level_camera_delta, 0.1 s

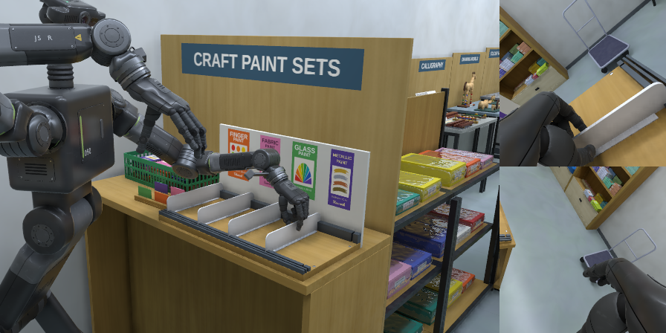R -148 209 891, 0 100 0, 99 0 -13, 96, tips 15 -12 123, 21 106 124, 4 106 125, -13 107 122, -28 104 102. L 142 544 1336, 10 99 -9, -73 13 67, 8, tips 15 -30 124, 15 -63 126, 7 -44 72, -10 -41 64, -21 -40 58. Base. Camera 613, 0 26 97, 100 -2 0

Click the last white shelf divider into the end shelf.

R500500500500500500500 L500490500500500500499t500500500i500500500m499500501r500500500l500500500 B500500500
